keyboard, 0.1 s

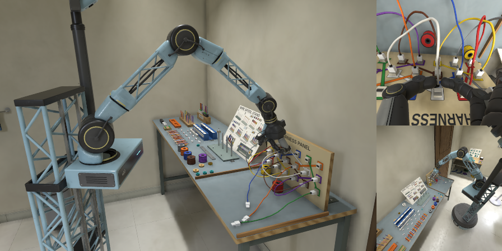R 434 532 1261, 34 93 16, -33 -4 94, 7, tips 0 -17 158, 30 125 156, 0 13 160, -30 125 157. Base. Camera 719, -1 29 96, 100 4 0

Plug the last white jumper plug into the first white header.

> d1 x7 thumb 0 1 0 middle 0 -2 0
